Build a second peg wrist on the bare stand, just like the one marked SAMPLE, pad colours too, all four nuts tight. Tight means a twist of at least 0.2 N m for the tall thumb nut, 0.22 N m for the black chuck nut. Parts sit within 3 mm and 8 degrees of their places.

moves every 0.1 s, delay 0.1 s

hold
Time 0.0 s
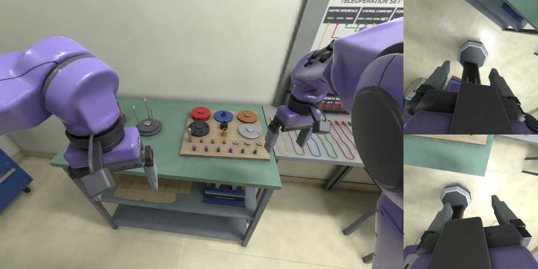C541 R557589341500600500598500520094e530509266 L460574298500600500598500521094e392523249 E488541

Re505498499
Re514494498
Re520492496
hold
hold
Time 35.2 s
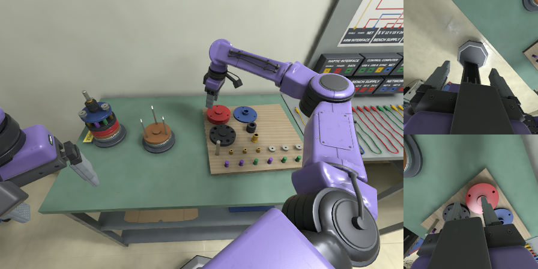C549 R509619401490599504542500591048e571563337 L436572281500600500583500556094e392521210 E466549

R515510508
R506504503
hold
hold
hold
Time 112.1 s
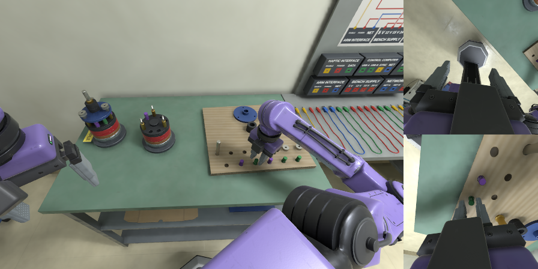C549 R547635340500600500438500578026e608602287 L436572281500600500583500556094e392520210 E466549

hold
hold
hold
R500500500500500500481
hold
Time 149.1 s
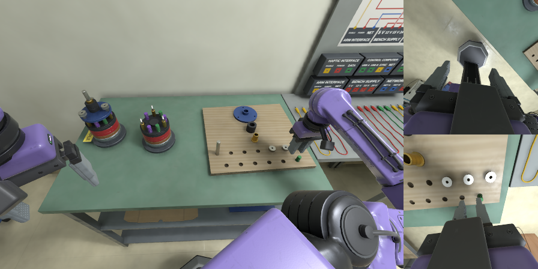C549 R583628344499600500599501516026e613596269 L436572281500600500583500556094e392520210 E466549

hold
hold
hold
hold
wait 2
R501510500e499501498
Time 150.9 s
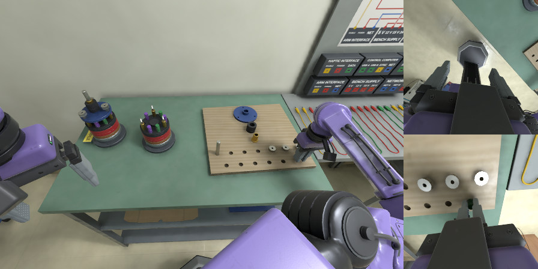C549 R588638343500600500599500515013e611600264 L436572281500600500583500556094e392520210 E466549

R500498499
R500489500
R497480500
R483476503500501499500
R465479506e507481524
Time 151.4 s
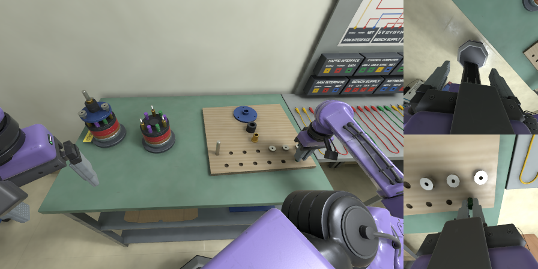C549 R588635343500600500599500515013e612598264 L436572281500600500583500556094e392520209 E466549

R448480510500501500500e506479536
R440479512500501501500e504478543
R437477512500502501500e500473551
R436476512e495473556
R435476512500502501500
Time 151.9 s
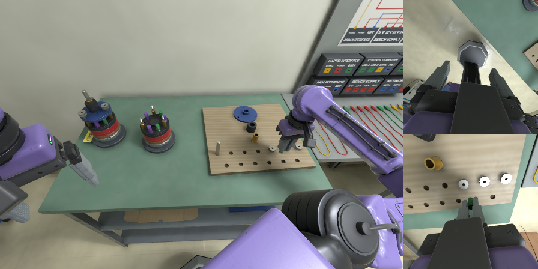C549 R571627347500600500599499514013e614588279 L436572281500600500583500556094e392520209 E466549

R435475512500502501500
R435476512
R435476512500502501500
R434476512500502501500
R434476512
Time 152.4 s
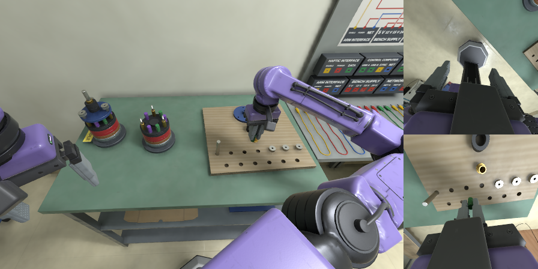C549 R542616352501600500599499511013e607576306 L436571281500600500583500556094e392520210 E466549

R434477513501502501500
R435478513501502501500
R435478513501502501500
R434478513501502501500
R433479512501502501500
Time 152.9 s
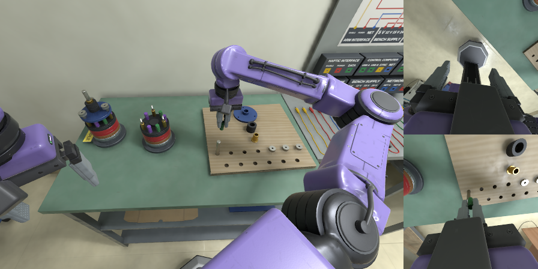C549 R511606358501600500600499508013e588564327 L436571281500600500583500556094e392520210 E466549

R433480513501502501500
R433482513500502501500e438481520
R433483513500502501500e437485515
R433485513501502501500e433488511
R433486513501502501500e432489505
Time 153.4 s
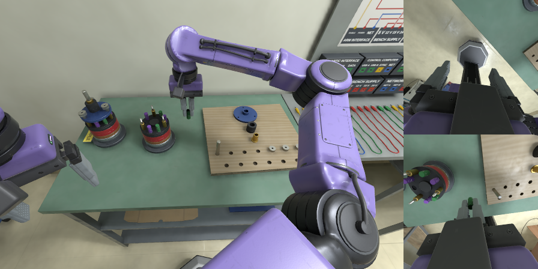C549 R482598363501600499600499505013e561554338 L436572281500600500583500556094e392520210 E466549

R432490514e428493500
R432493514501502501500e427497494
R432499514e424503488
R437506513502502501500
R454520509
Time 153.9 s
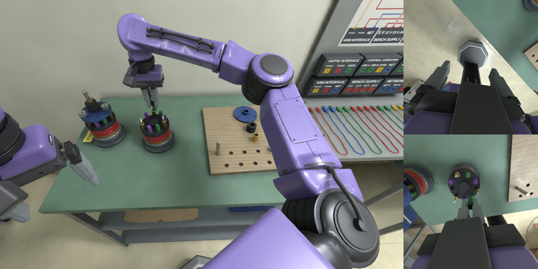C549 R452594369501600499600499502013e529551338 L436572281500600500583500556094e392520210 E466549

R474533506
R491536504501500501500
R499531503
R501519502
hold
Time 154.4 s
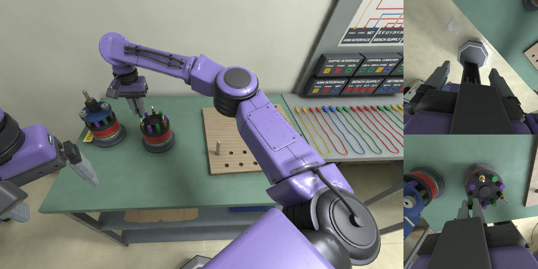C549 R440605371500600500600500501013e515557334 L436572281500600500583500556094e392520209 E466549

hold
hold
hold
hold
hold
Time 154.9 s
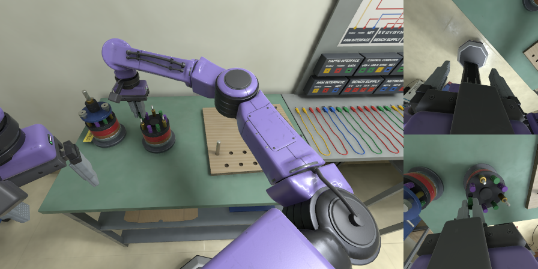C549 R440608371500600500600500501013e515558335 L436572281500600500583500556094e392520210 E466549

hold
hold
R500506500
R500513500e502509502
R500517500
R500515500
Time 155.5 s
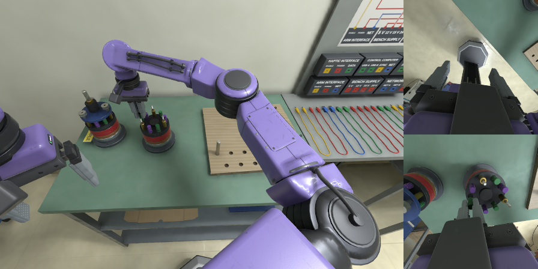C549 R440609371500600500600500501013e515559335 L436572281500600500583500556094e392520210 E466549

R500512500
R500510500
hold
hold
hold
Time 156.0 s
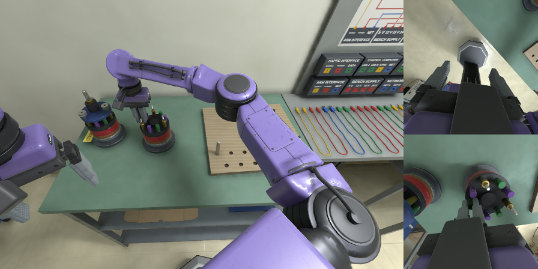C549 R440615371500600500600500501013e516561336 L436571281500600500583500556094e392520210 E466549

hold
R500500500500500500510
R500500500500500500509
hold
hold
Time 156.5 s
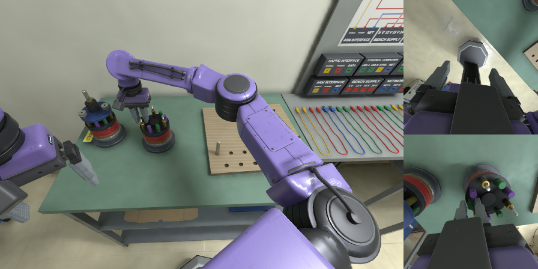C549 R440615371500600500600500501022e516562336 L436572281500600500583500556094e392520210 E466549

R500494499
R500483499
R505470501500499500500
R514461505500498500500e511484501
R530466510500494500500e527487507
R547480516500489500500e543496513
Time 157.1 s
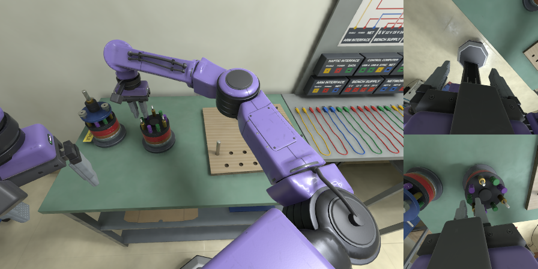C549 R441607372500600500600500502022e517558336 L436572281500600500583500556094e392520210 E466549

R560497520500484500520e556502515
R566506523500481500500e558509514
R566510522499480500500e558512509
R566512522499480499500e553513505
R565513521499480499500e551515501
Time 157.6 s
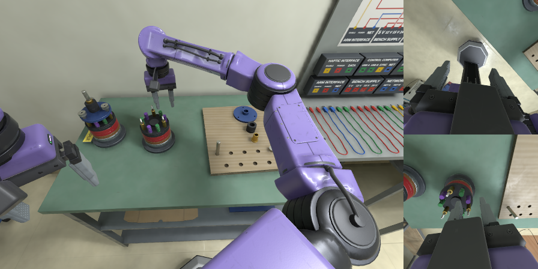C549 R465603380499600500597501524042e539558341 L436572281500600500583500556094e392520209 E466549

R565515522500480499500e549515498
R565515522500480499500e548516494
R565516522500480500500e544516493
R565517521500480500500
R564517521500480499500
